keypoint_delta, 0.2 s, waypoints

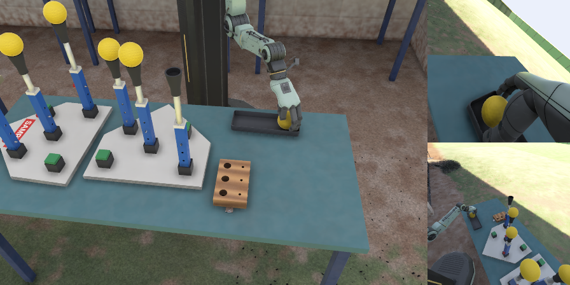R 258 940 1070, 0 100 0, 34 0 -94, 89, tips 20 2 149, 31 110 150, 8 111 150, -13 48 79. Base. Camera 991, -2 71 71, 100 3 0

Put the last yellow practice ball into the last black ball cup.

R500499500505501488497500511t500506500i500493500m500494500r500500500 B500500500
